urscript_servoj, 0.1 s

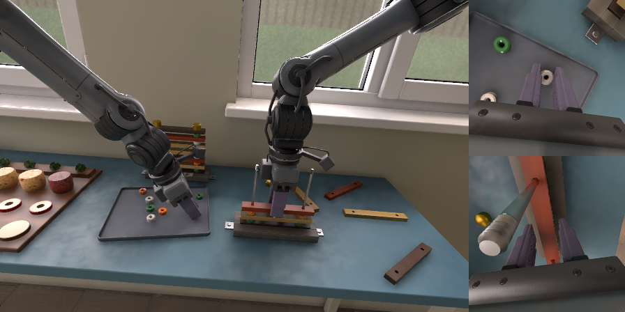R joints 69 1 -125 94 -56 -23 93, 276 6 75, 0 0 -100, -100 0 0, 36. L joints 42 56 -107 101 -11 -17 -134, 301 208 22, 18 -40 -90, -91 -42 0, 20. Torso joints 555. Base. Camera -188 110 429, 89 0 -45, 4 -100 6
servoj([1.2095, 0.0177, -2.1746, 1.6436, -0.9840, -0.3982, 1.6159]) # right
rq_move(158) # right
servoj([0.7412, 0.9757, -1.8741, 1.7584, -0.1992, -0.2958, -2.3325]) # left
rq_move(201) # left
set_torso([0.555])
set_base([0.000, 0.000, 0.0000])

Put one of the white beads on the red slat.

servoj([1.2291, 0.0261, -2.1570, 1.6776, -1.0099, -0.3963, 1.6385]) # right
rq_move(255) # left
